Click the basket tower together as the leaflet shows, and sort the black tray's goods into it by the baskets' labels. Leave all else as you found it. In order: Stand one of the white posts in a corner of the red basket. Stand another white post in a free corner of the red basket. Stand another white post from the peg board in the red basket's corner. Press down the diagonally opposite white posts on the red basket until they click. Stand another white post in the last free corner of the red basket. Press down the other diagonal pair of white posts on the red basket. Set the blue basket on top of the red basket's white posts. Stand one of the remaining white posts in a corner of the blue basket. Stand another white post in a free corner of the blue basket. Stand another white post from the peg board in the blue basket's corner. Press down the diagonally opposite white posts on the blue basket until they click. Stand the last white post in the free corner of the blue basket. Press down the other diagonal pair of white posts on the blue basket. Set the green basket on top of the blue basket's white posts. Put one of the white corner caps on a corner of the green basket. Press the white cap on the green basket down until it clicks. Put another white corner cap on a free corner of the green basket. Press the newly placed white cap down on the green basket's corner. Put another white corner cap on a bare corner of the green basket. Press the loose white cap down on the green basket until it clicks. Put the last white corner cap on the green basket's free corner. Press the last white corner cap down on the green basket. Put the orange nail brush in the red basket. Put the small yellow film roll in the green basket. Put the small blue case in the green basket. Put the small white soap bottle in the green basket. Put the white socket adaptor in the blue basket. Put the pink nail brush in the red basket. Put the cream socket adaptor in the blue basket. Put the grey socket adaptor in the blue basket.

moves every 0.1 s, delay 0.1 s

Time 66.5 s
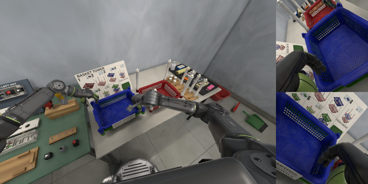C547 R494634339500600500450500587045t515517624i523577625m507577626r490540566l479539559e582596304 L415633348500600500413500450046t515484625i523423626m506423625r490460566l479461560e376579265 E490547

hold
L501499499500500501500
hold
hold
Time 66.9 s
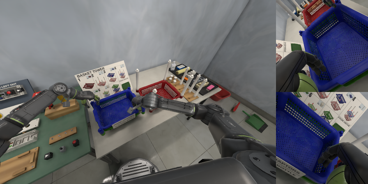C547 R494638339500600500450500587045t515517624i523577625m507577626r490540566l479539559e582597303 L415636348500600500413500450046t515484625i523423626m506423625r490460566l479461560e377581265 E490547

hold
hold
L501498499
hold
L501498499
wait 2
R502509500t500506500i500495500m500494500 L501508500t500494500i500506500m500505500
R503518501 L502518501
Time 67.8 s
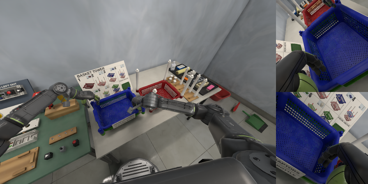C547 R494638339500600500450500587045t515517624i523577625m507577626r490540566l479539559e582597303 L415636348500600500413500450046t515483625i523423626m506423625r490460566l479461560e377581265 E490547

R502520500i500495500m500494500 L502521500i500506500m500505500
R501516500t500504500i500495500m500494500 L501516500t500495500i500507500m500505500
R501509499t500503500i500495500m500494500 L501509499t500496500i500507500m500505500
Rt500503500i500495500m500494500 Lt500496500i500507500m500505500
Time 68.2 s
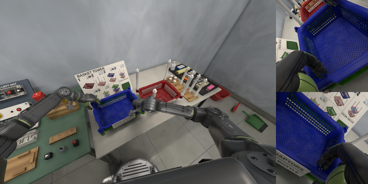C547 R495646340500600500450500587031t515523624i523570625m507568626r490540566l479539559e582600301 L416645348500600500413500450031t515477625i523432626m506430625r490460566l479461560e379585266 E490547

Rt500504500i500495500m500494500 Lt500495500i500507500m500505500
Rt500504500i500495500m500494500 Lt500495500i500507500m500505500
Rt500504500i500495500m500494500 Lt500495500i500507500m500505500
Rt500504500i500495500m500499499 Lt500495500i500507499m500505500
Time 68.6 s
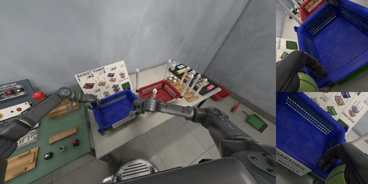C547 R495646340500600500450500587020t515527624i523564625m507561626r490540566l479539559e582600301 L416645348500600500413500450018t515471625i523440626m506436625r490460566l479461560e379585266 E490547

Rt500504500i500495500 Lt500495500i500502499m500505500
Rt500504500i500495500 Lt499500500m500505500
Rt500505500i500494500 Lm500505500
Rt500505499i500497499m499498500 Lt500495499i500503500m500501500
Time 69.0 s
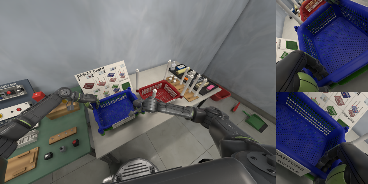C547 R495646340500600500450500587014t515531625i524559626m507561625r490540566l479539559e582600301 L416645348500600500413500450014t515470625i524442626m506441626r490460566l479461560e379585266 E490547

Rt501515495i498492496m499493497r500500498l500500498 Lt501484496i499507498m500504498r500500499l500499499
Rt502525490i497487494m499488495r500500497l501500497 Lt502474491i498511496m499509495r500500497l501500497
Rt503527489i497486494m499489495 Lt503468487i497515494m499513493
Ri497485494m499488495r500500497l501501497 Lt503470487r500500497l501499497
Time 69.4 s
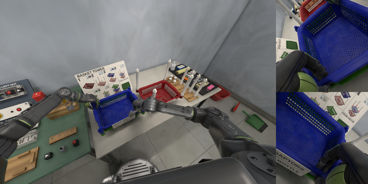C547 R495646340500600500450500587010t515533624i523558625m506558624r490540564l479539557e582600301 L416645348500600500413500450010t515468625i524443626m506442625r490460564l479461558e379585266 E490547

Rr500500497 Lt503470487i497516493m499513493r500500497l501499497
Rl500500498
Rr500500497l500500498 Lr500500497l500500498
L501499499500500500500
R501498499501500500500r500501497l500501498 L501497499501500500500r500499497l500500498
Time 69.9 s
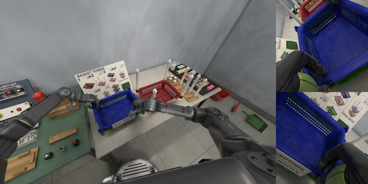C547 R495646340500600500450500587010t514533624i522558625m505558625r490540560l479540554e582600301 L416645348500600500413500450010t515467625i525443626m506442625r490460560l479460554e379585266 E490547

R500492499506500500500 L500491498506500499500
R500483498510501499500 L500482497510500499500
R500472497508501499500t504526489i499485494r499501499l500501499 L501472497508500499500t504470488r499499498l500499499
R501463497 L501463498
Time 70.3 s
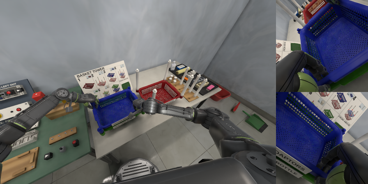C547 R495643339501600508450493587010t514534624i522558625m505558625r491541558l479541552e583600300 L415642348501600508414505450010t515467625i525443626m505442625r490459558l479460552e376584262 E490547

R503454497e500481515 L503454498
R504447496r500501499l500500499 L505447496r500498499l500499499
R507444492 L507443492e492477500
R510444488 L509443488e492477498
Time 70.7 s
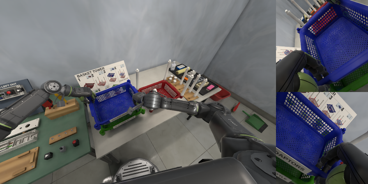C547 R496624339501599511451491587010t515534624i524558625m505558625r490542557l478542551e583593305 L416622347502599511414507450010t515467625i525443626m505442625r490458556l478459551e373578260 E490547

R515445483 L514446483e494481498
R519447481 L519447482e496483500
R519447486 L519446487e499482506
R518445493e505466511 L517444494e503481514
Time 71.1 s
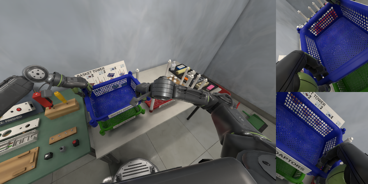C547 R501600333501599511451491587009t515534624i524558625m505558625r490542556l478542551e584583310 L422599341502599511414507450010t515467625i525443626m505442625r490457556l478458551e369568259 E490547

R517444501499499499500e509454509 L516444501e508480521
R518447505e515449503 L517447506
R526461507e525463491 L525462508
R534478507 L533478507
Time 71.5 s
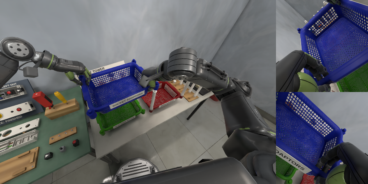C547 R508576332501599510450491586009t515534624i524558625m505558625r490542556l478542551e588564314 L429575341502599510413507450010t515467625i525443626m506442625r490457556l478458551e372560267 E490547

R535489503 L534488502
R530495498 L529494498
R517498497 L517498498
R505498499
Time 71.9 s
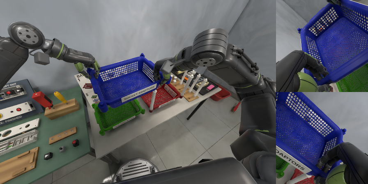C547 R522570334501599510450491586009t515534624i524558625m505558625r490542556l478542551e601560305 L442568342502599510413506451010t515467625i525443626m506442625r490457556l478458551e377556275 E490547

R499499499 L498500499
hold
Lt504471488i496517493m500514493
B504495499
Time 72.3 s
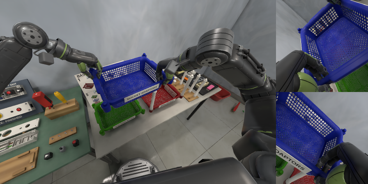C547 R523570334501599510450491586009t515534624i524558625m505558625r490542556l478542551e602560303 L444569342502599510413507450010t515467625i525443626m506442625r490457556l478458551e378557276 E490547

B510485498
B517475496
R506501504500500500500i496484493m500488493r500501499 L506500504500500501500 B523466494
L506499503 B529458492
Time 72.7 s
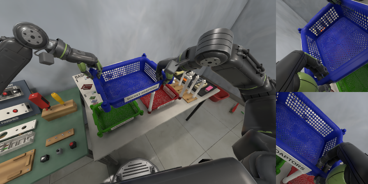C547 R524570335501599511450491586009t515534624i524558625m505558625r490542556l478542551e605561305 L445569343502599511414507450010t516467625i526443626m507442626r490457556l478458551e380557279 E490547

B533452492
B535449492
B535448492
B534449491
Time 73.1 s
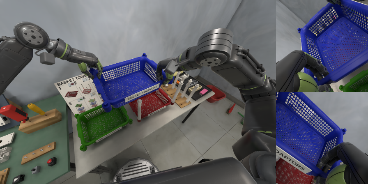C547 R523570334501599510450492586009t515534624i523558625m505558625r490543556l478542551e602560303 L444569343501599510413506450010t516467625i526443626m507442626r490457556l478458551e378556276 E490547

B532452491
L499498497i495518492 B529457492
B525464494
B519472496
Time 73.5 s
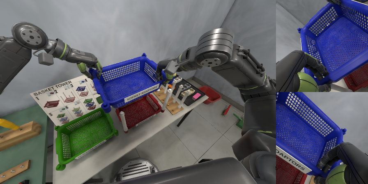C547 R523570333501599510450491586009t515534624i523558625m505558625r490543556l478542551e601560303 L444569342501599510413506450010t516467625i526443626m507442626r490457556l478458551e377556275 E490547

B513482497
B506492499
hold
Rt502525490i498484494m500488494
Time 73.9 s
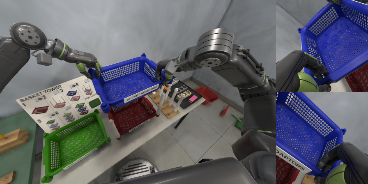C547 R522570333501599510450492586009t515534624i523558625m505558625r490543556l478542551e600560303 L443568341501599510414506450009t517467625i527443626m507442625r490457556l478458551e376556274 E490547

hold
hold
hold
hold
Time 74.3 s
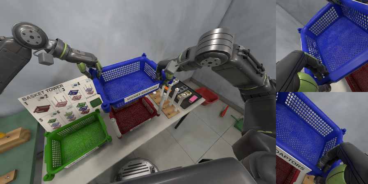C547 R523570334501599511450491586009t515534624i524558626m506558625r490543556l478542551e603560304 L444568343502599511414507450009t517467625i527443626m507442625r490457556l478458551e379557277 E490547

hold
Lt504471488i493519492
hold
R499500499 L499500498
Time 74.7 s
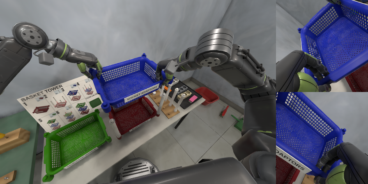C547 R523570334501599510450491586009t515534624i524558626m506558625r490543556l478542551e602560304 L444569342501599510414506450010t516467625i525443626m507442626r490457556l478458551e378556276 E490547

R498513500499499500500 L498514499499499500500i498518492m498514492
R497529501497499500500 L496531499498499500500
R498532501 L497534499498499500500
R499526500 L498527499
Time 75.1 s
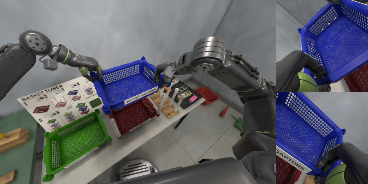C547 R522577334501600508450493586009t515534624i524558626m506558625r490543556l478542551e603563303 L443576342502600509414506450009t516467625i524443626m506442625r490457556l478458551e377560275 E490547

R500521498 L500521498
R500520498 L500520498
R500513499 L500513498
R500504499 L500504499
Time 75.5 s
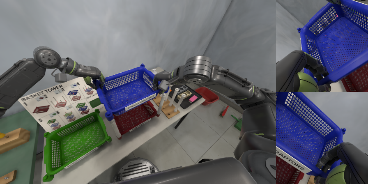C547 R522588334501600508450494586009t515534624i524558626m506558625r490543556l478542551e605569299 L443587342501600508414505449009t516467625i525443626m506442625r490457556l478458551e376565272 E490547

hold
hold
R501502499 L501502499
R502506500500499500500 L502505499
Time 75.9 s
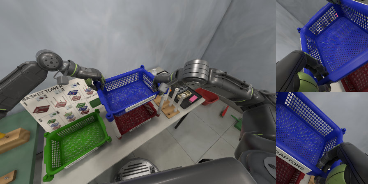C547 R522589334501600508450494586009t515534624i524558626m506558625r490543556l478542551e605569299 L443588342501600508414505449009t516467625i525443626m506442625r490457556l478458551e376566272 E490547

R502507500 L502507499
R501507499 L501507499
R500507499 L500507499500500500500
R499507499 L499507499
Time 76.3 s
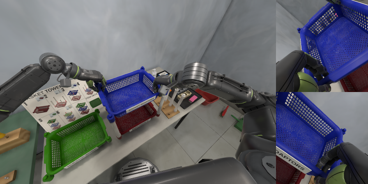C547 R523593335501600508449494586009t515534624i524558626m506558625r490543556l478542551e606570297 L443592342501600508414505449009t516467625i525443626m506442625r490457556l478458551e376567272 E490547

R499507499i497483493 L500507499
R500506499 L500506499
R500503499 L500503498
hold
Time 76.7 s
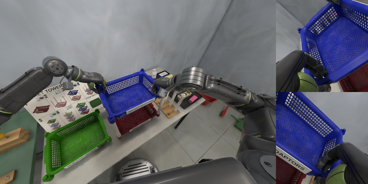C547 R523596335501600508449493586009t515534624i525558626m506558624r490543556l478542551e607572296 L443595343502600508414505449009t516467625i525443626m506443625r490457556l478458551e376569271 E490547

hold
Rt502520493i496487495m500491496 Lt503477492i496514494m499510495
Rt500507498i499496499m500497499 Lt501492498i498505498m500504498
Rt500499500i500501500m500501500 Lt500501500i500499500m500499500
Rt500497500i501503500m499503500 Lt500503500i501497500m500497500
R500502498499500500500t500495500i501505500m500505500 Lt500505500i501495500m500495500
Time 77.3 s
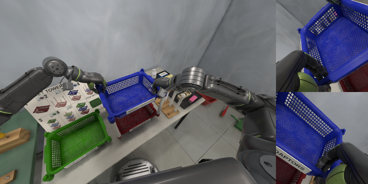C547 R522596335501600508449493586012t515532624i525559626m507559625r490543556l478542551e607572297 L443595343502600508414505449012t516468625i524442626m506442625r490457556l478458551e376569272 E490547

R500500498t500484500i500518499m500518500r500498504l500499504 L500500499t500515499i500482499m500483499r500502504l500502504
R500493499t500482500i499521499m500519500l500499503 L500493499t500525499i500473499m500473500r500501503l500501503
R501485499t500487500i498515499m500514500r500498507l501498506 L500485498t500520499i499477499m500478500r500502507l501502506
R501476498t500495500i499505500l500500503 L500476498t499511500i499488500r500500504
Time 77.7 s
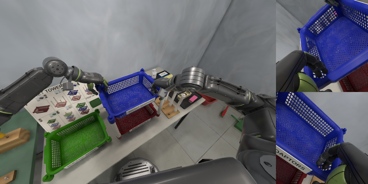C547 R522596335501600507449494586041t515519624i525575625m506574625r490541559l478541553e607572296 L443595343501600508414505449043t516483625i525425625m506425625r490458559l478460554e376569271 E490547

R501470500r500500504l500500503 L499469499r500500504l500500503e501484506
R504472511500503500500r500500502l500500502 L494468497499496500500r500500502l500500502
R509478524499506500500r500500502 L485472494499492500500t500499500r500500502l500500502
R514488538499508500500r500500502 L472478490499490500500
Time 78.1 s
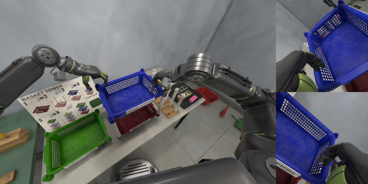C547 R523584337501600507451494587051t515514624i524580625m506580625r490541564l478540557e605567300 L442583342501600507415505447066t515494625i524413625m506413625r490459564l478460558e376563273 E490547

R518496547499510500500l501500501 L461483487498489500500r500501501
R520504550499511500500 L456486485498488499500r500501501
R522510552499512501500e494501505 L454485484498488499500
R522516551499512501500l500499501 L454483484498488500500r500500501
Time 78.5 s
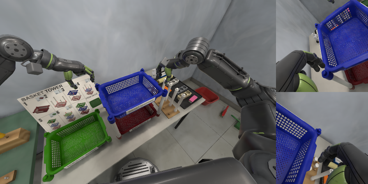C547 R531582357501600505464496593051t515514624i524580625m506580625r490541566l479540559e603567302 L426575337501600505426504433065t515493624i524413625m506413625r490459565l478461559e369559262 E490547

R523519550499512501500 L455481484498487501500
R524521550499512500500 L455480485499487501500
R523521550500512500500 L455481485498487500500
R521524547500512500500 L458483485498488500500
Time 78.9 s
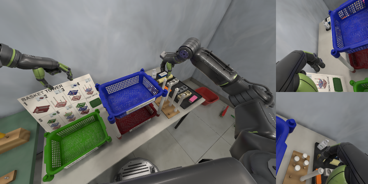C547 R541591379501600501481499598051t515514624i524580625m506580625r490541566l479539560e598569306 L406567331500600503440503420065t515493624i524413625m506413625r490460566l478461559e364556250 E490547

R519528542500511500500 L461485486499489500500
R514531530500509500500 L467486489499491500500e498494487
R509532517500507500500 L475489491499493500500e499494492
R504521507 L487493494e500495497
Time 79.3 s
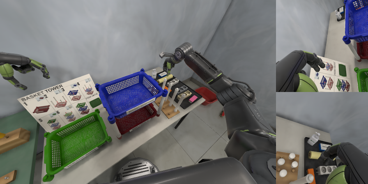C547 R550603397500600499497501600051t515514624i524580625m506580625r490541566l479539560e591572310 L388561325501600501454501411065t515493624i524413625m506413625r490460566l478461559e363553242 E490547

R502507501501501500500 L497497497499499501500
hold
L501499499
R501501499t500505500i500495500m500496500
